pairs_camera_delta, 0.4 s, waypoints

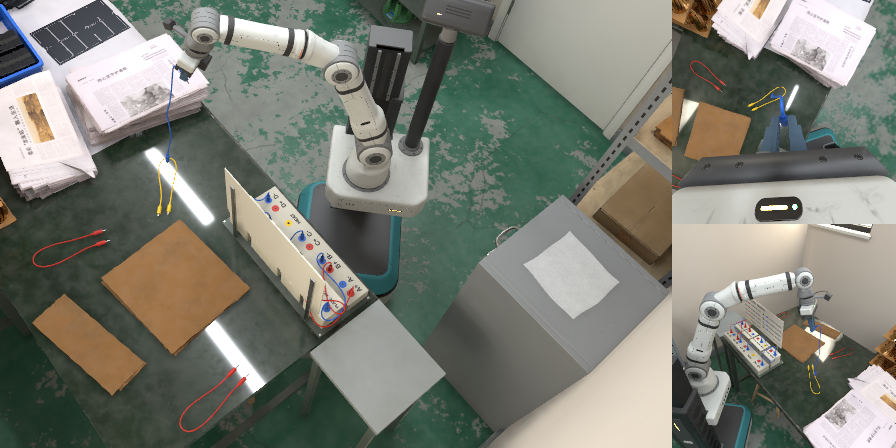R -413 -413 1807, -41 34 85, 35 -80 49, 11. Base. Camera 1888, 10 -49 -87

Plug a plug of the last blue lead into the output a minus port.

position x=+0 y=+0 z=+0 grip=-11 | base forward=+0 left=+0 turn_left=+0.0
